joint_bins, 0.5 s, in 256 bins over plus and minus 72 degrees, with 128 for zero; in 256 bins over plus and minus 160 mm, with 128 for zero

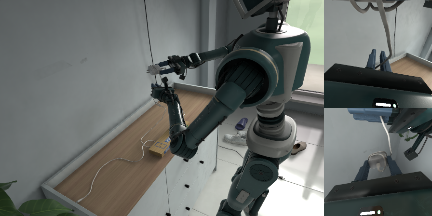R joints 60 48 -75 109 -153 0 -155, 525 -21 393, 52 85 -1, -82 49 -29, 50. L joints 32 20 -57 95 -39 -24 -120, 573 -31 288, 85 -53 2, -51 -82 -24, 13. Torso joints 486. Base. Camera -104 895 809, 49 -71 -50, -84 -53 -8

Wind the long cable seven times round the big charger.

127 128 129 128 133 127 133 93 127 131 129 130 129 129 129 21 128 128 128 128
